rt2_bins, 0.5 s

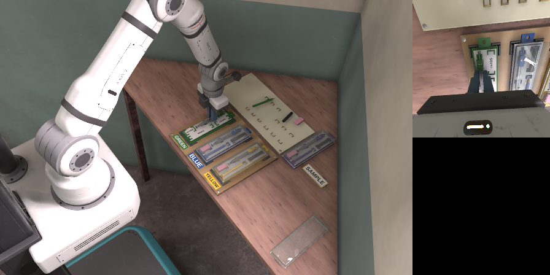R 540 71 37, -1 0 -100, -4 -100 0, 8. Base. Camera -39 -668 1151, 36 49 -80, 80 -60 0

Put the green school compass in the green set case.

0 128 128 127 128 128 128 201 128 128 128
